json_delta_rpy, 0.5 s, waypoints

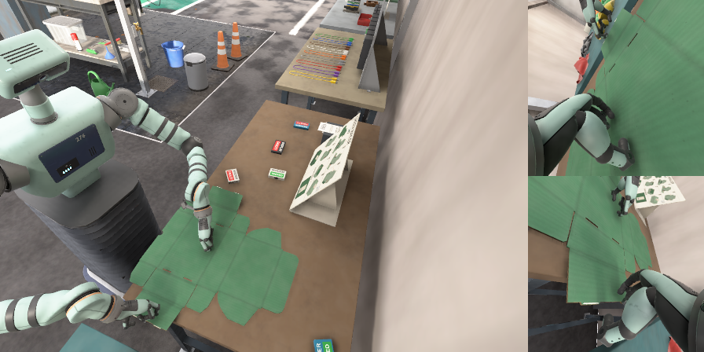R 550 -242 822, 17 -20 -97, 59 81 -7, 25, tips 14 13 90, 13 65 91, 5 37 62. L 558 73 802, 24 14 -96, -53 85 -1, 24, tips 13 -13 90, 13 -64 91, 5 -36 62. Base. Camera 942 -302 1695, -31 62 -72, 88 48 4

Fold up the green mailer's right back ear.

{"right": {"position": {"x": 2.6, "y": 28.7, "z": 56.0}, "rotation": {"roll": 8.3, "pitch": -5.8, "yaw": 9.5}, "thumb": {"thumb_x": 0.6, "thumb_y": 0.0, "thumb_z": 0.3}, "index": {"index_x": -0.1, "index_y": 0.5, "index_z": 0.1}, "middle": {"middle_x": 0.3, "middle_y": -0.3, "middle_z": -0.4}}, "left": {"position": {"x": 0.7, "y": 1.2, "z": -6.8}, "rotation": {"roll": 0.4, "pitch": 0.8, "yaw": 0.6}, "grip": 0.34, "thumb": {"thumb_x": 0.6, "thumb_y": 0.3, "thumb_z": -0.3}, "index": {"index_x": -1.0, "index_y": -5.0, "index_z": 2.0}, "middle": {"middle_x": 0.0, "middle_y": 0.0, "middle_z": -0.1}}, "base": {"forward": 0.0, "left": 0.0, "turn_left": -0.1}}
